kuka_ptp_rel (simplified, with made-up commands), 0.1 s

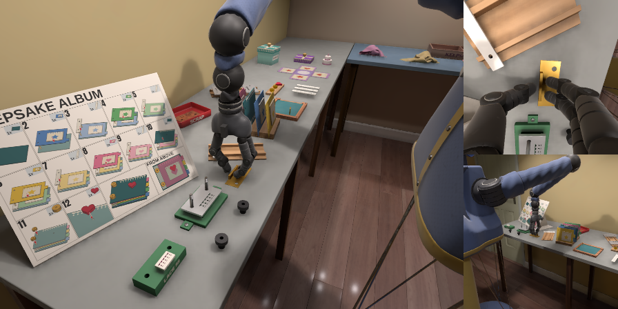R joints 109 24 -126 122 -58 4 2, 589 -77 26, -6 0 -100, -100 -1 6, 16, tips 0 -20 176, 15 18 178, -15 18 178. Torso joints 661. Base. Camera 303 552 509, 36 -77 -54, -90 -43 1

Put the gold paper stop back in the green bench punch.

GRIP(13.4)
SET_thumb({thumb_x 0.0, thumb_y 1.8, thumb_z 0.0})
SET_index({index_x 0.0, index_y -2.7, index_z 0.2})
SET_middle({middle_x 0.0, middle_y -2.7, middle_z 0.2})
